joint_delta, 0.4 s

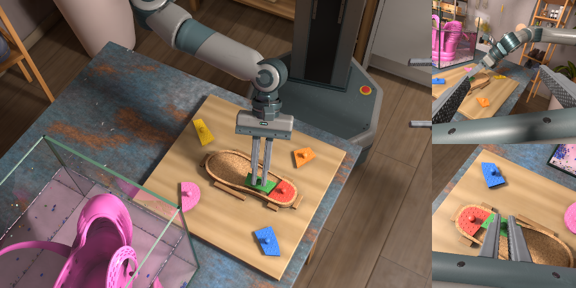R joints 81 21 -96 98 -137 72 79, 736 -25 73, 61 8 -79, 13 -99 0, 13. L joints 15 58 -6 108 -42 62 -44, 532 269 260, 20 -98 -7, -90 -21 38, 128. Torso joints 642. Camera 1275 126 1124, -49 -23 -84, -32 95 -7

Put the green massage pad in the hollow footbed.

R496500498499495497500487
